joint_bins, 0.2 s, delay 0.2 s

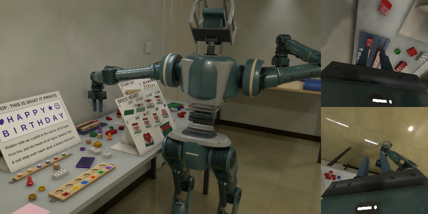R joints 121 71 -91 120 -66 108 114, 339 -300 345, 1 1 -100, -88 -48 -1, 31. L joints 98 130 -105 81 -93 81 -47, 54 707 95, -1 -1 -100, 0 -100 1, 31. Torso joints 370. Base. Camera -1436 -425 633, 87 41 -27, 43 -90 2

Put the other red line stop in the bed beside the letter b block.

128 128 128 128 128 128 128 72 121 137 155 152 136 150 153 73 128 128 128 128
